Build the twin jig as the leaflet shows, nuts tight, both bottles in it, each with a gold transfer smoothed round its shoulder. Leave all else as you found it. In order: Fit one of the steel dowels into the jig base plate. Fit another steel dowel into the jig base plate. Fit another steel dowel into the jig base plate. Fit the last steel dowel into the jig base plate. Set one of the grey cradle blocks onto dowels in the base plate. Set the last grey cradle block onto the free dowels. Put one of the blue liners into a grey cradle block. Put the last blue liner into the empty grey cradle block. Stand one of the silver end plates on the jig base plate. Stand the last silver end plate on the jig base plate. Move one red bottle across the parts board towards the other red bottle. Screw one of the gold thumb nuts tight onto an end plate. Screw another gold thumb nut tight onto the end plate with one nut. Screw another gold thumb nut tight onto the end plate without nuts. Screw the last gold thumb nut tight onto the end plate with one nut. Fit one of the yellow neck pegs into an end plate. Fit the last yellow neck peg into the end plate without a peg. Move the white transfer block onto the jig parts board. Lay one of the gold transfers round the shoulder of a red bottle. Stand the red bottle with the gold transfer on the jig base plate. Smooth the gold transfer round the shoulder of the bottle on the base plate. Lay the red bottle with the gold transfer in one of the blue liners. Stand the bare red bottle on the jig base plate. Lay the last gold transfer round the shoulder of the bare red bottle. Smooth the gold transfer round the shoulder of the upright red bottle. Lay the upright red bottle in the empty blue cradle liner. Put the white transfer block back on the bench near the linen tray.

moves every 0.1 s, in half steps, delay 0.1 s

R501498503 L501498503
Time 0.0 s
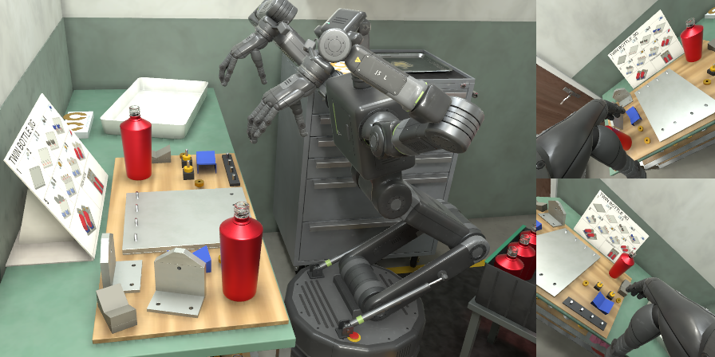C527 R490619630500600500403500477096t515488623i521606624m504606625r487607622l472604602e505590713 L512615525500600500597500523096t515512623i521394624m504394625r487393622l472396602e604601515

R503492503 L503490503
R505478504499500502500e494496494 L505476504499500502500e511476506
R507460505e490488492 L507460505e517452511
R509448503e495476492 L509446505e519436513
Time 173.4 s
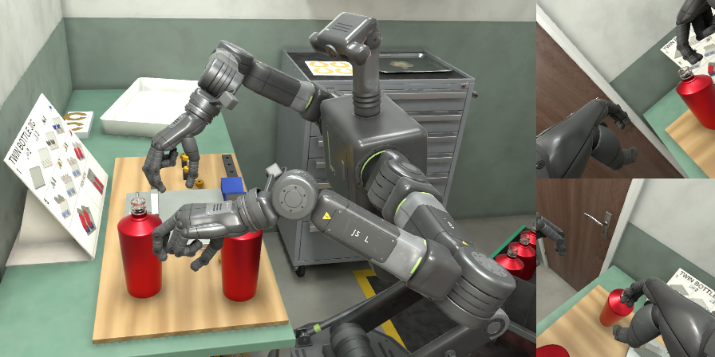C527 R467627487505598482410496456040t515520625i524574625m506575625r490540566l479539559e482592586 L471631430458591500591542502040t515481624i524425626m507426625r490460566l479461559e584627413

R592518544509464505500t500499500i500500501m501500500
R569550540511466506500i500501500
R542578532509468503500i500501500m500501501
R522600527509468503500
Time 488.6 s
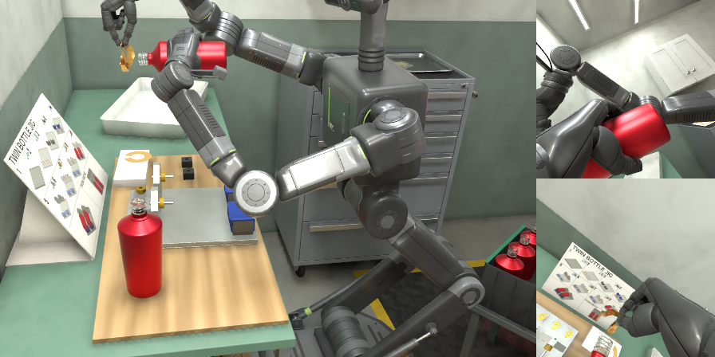C527 R416580577500600500402500480000t515539624i516553626m506544572r490541564l479539558e475585628 L462591587515547587510587451069t514499624i521414625m504414626r488414622l472401605e502639498

hold
hold
hold
hold
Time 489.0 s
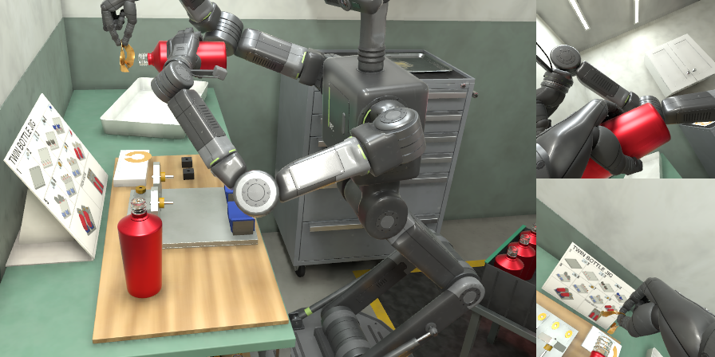C527 R416580577500600500402500480000t515539624i516553626m506544572r490541564l479539558e475585628 L462591587515547587510587451069t514499624i521414625m504415626r488414622l472401605e502639498

hold
Lt502441486l499501501
hold
hold
Lr500508499l500499499
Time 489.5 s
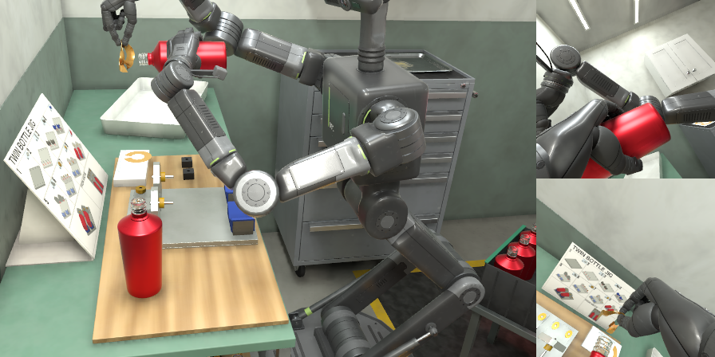C527 R416580577500600500402500480000t515539624i516553626m506544572r490541564l479539558e475585628 L462591587515547587510587451069t515499624i521414625m504414626r488414622l472401605e502639498

hold
Ll499497498
Lt502442486l501515505
hold
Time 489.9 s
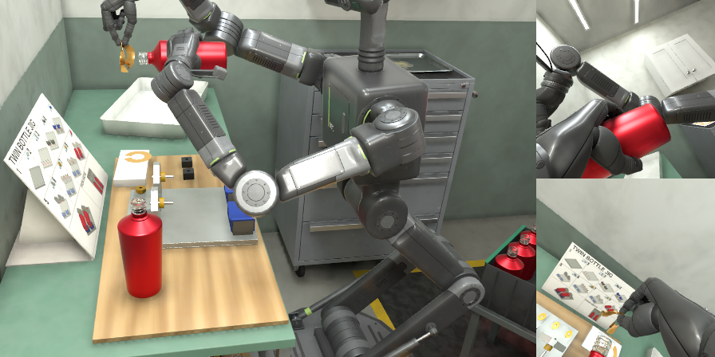C527 R416580577500600500402500480000t515539624i516553626m506544572r490541564l479539558e475585628 L462591587515547587510587451069t514499624i521414625m504414626r488414622l472400604e502639498

hold
Li500529496m500516497r501509499l500504501
hold
hold
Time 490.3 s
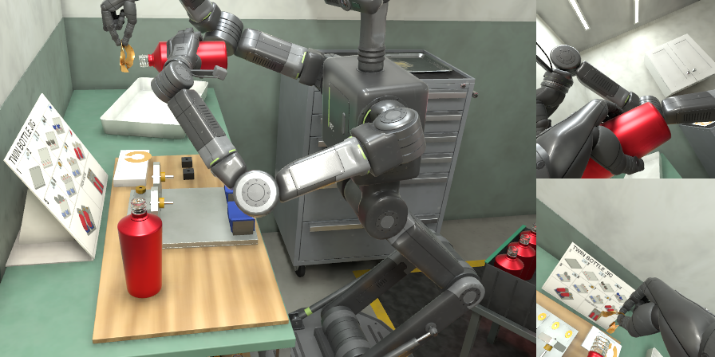C527 R416580577500600500402500480000t515539624i516553626m506544572r490541564l479539558e475585628 L462591587515547587510587451069t517499624i520414625m504415626r488415622l472410608e502639498

hold
hold
hold
Lt498441486i500530495
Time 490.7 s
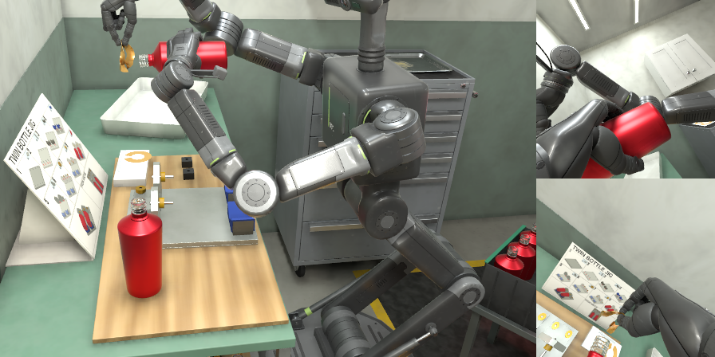C527 R416580577500600500402500480000t515539624i516553626m506544572r490541564l479539558e475585628 L462591587515547587510587451069t517499624i520414625m503415626r488415622l472410608e502639498

hold
hold
hold
hold
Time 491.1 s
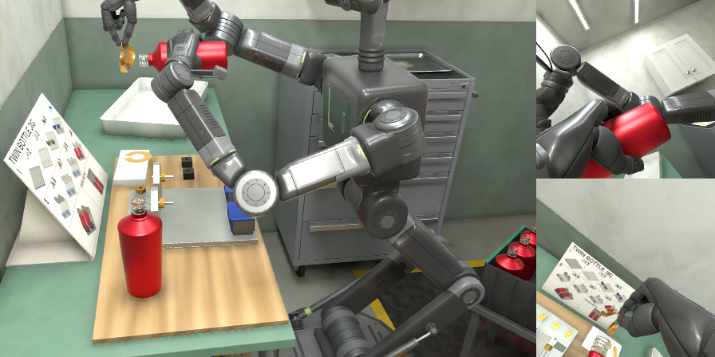C527 R416580577500600500402500480000t515539624i516553626m506544572r490541564l479539558e475585628 L462591587515547587510587451069t517499624i520415625m503415626r488415622l472410608e502639498

hold
hold
hold
Lt497441485m501516497l501502501
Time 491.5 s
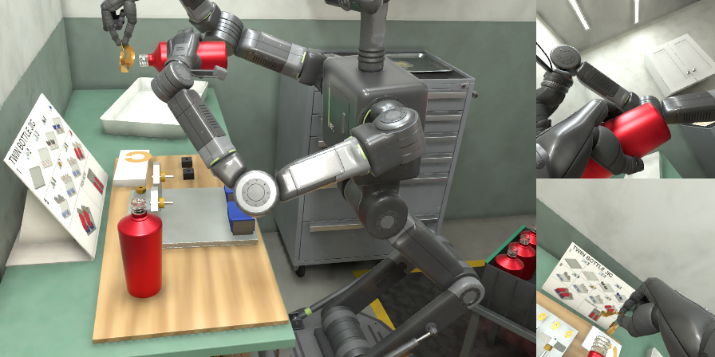C527 R416580577500600500402500480000t515539624i516553626m506544572r490541564l479539558e475585628 L462591587515547587510587451069t517499624i520415625m503415626r488415622l472410608e502639498

hold
hold
Li500529495l501502501
hold
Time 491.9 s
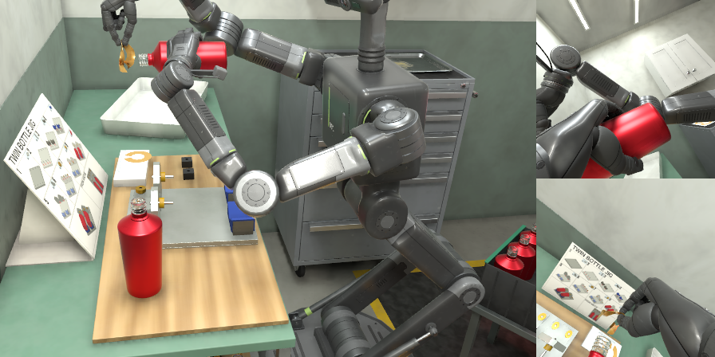C527 R416580577500600500402500480000t515539624i516553626m506544572r490541564l479539558e475585628 L462591587515547587510587451069t516499624i520415625m504415626r488415622l472407608e502639498

hold
L502496490499498504500m501515497r501508500l501502501
L498498482
L492498480
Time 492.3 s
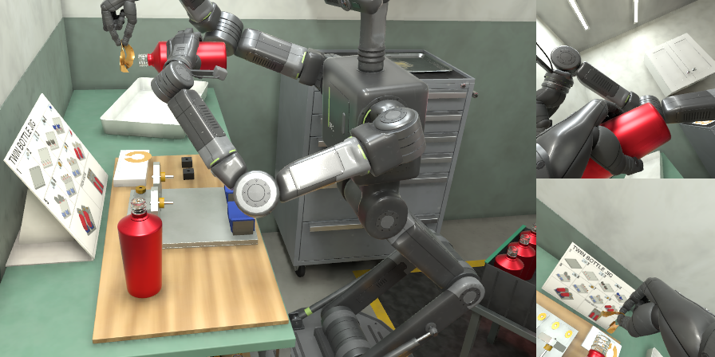C527 R416580577500600500402500480000t515539624i516553626m506544572r490541564l479539558e475585628 L461591586513548587509587451069t516499624i521415625m504415626r488415622l471404607e503639497

L486496486499500502500l501497498
L484494492
L484494496
L486494503
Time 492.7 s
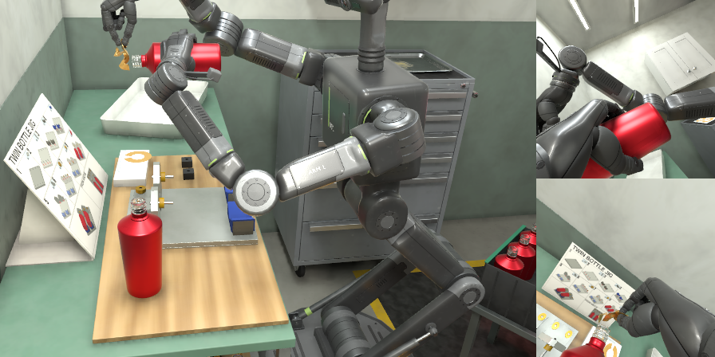C527 R416580577500600500402500480000t515539624i516553626m506544572r490541564l479539558e475585628 L458591584513548587509587451069t516499624i521415625m504415626r488415622l472402606e502637498

L488492509
L491494512
L491494512
L489494507
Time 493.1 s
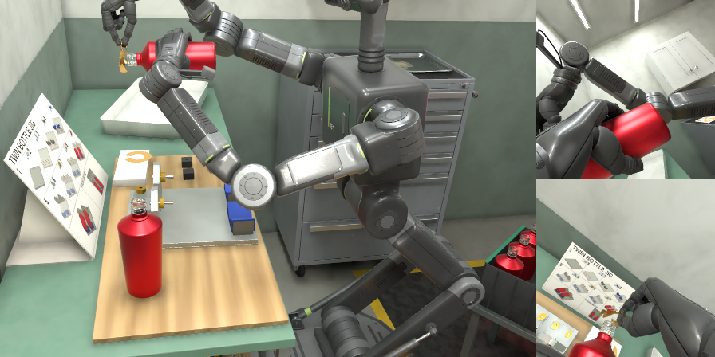C527 R416580577500600500402500480000t515539624i516553626m506544572r490541564l479539558e475585628 L455591587513548587509587451069t516499624i521415625m504415626r488415622l472402606e500636501

L489494500
L487494495
L487494495
L488494493
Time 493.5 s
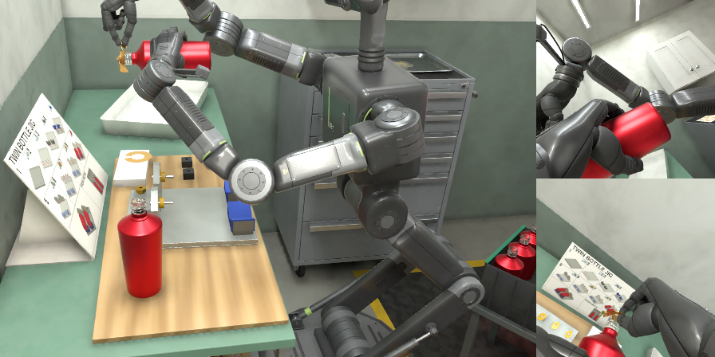C527 R416580577500600500402500480000t515539624i516553626m506544572r490541564l479539558e475585628 L451591587513548587509587451069t516499624i521415625m504415626r488415622l472402606e499633503

L488494491
L491492488
L495492490i500528496r501507499l499498499
L501494492
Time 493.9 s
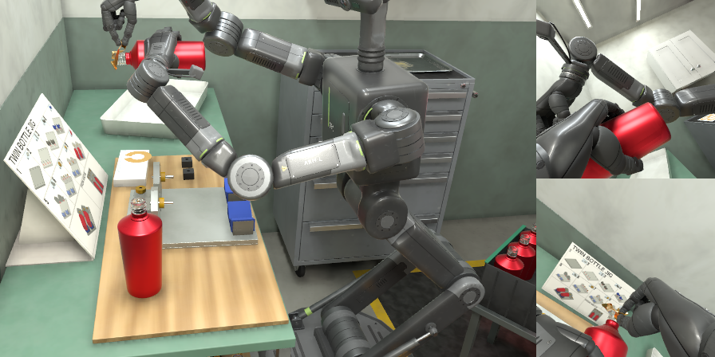C527 R416580577500600500402500480000t515539624i516553626m506544572r490541564l479539558e475585628 L448591585513548587509587451069t515499624i521415625m504415626r488415622l472401605e499632504

hold
hold
L503494499l499498499
hold
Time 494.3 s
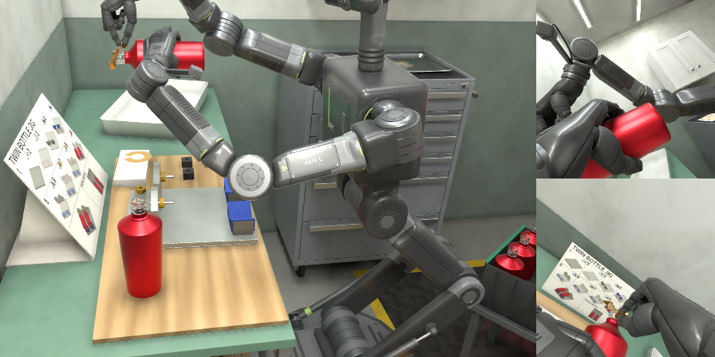C527 R416580577500600500402500480000t515539624i516553626m506544572r490541564l479539558e475585628 L448591585513548587509587451069t514499624i521415625m504415626r488414622l472400605e499632504

hold
Lt501441486i500528496r500507499l500498499
hold
L504496495
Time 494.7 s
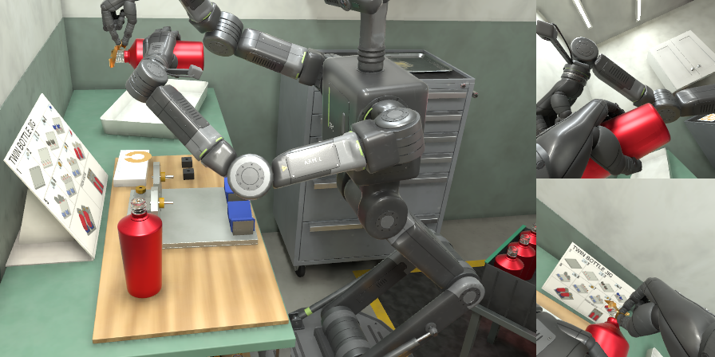C527 R416580577500600500402500480000t515539624i516553626m506544572r490541564l479539558e475585628 L448591585513548587509587451069t513498624i521414626m504414625r488413622l472397603e499632504

L506498489t502441486l499498499
L507500486e505504485
L508500484e504504484
L508500484e504504489
